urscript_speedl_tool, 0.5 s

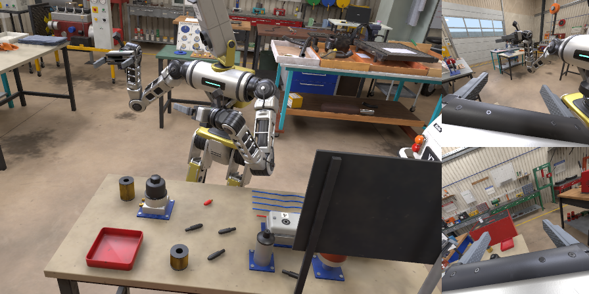R -409 372 1275, -20 7 -98, -97 13 21, 110. L -80 451 1088, -74 7 67, 66 29 69, 110. Base. Camera 822, 4 49 87, 100 -7 0

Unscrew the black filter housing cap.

speedl(in_tool([0.000, 0.000, 0.000, 0.00, 0.00, 0.00]), a=5) # right
rq_move(0) # right
speedl(in_tool([0.000, 0.000, 0.000, 0.00, 0.00, 0.00]), a=5) # left
rq_move(0) # left
set_base([0.157, -0.007, -0.177])
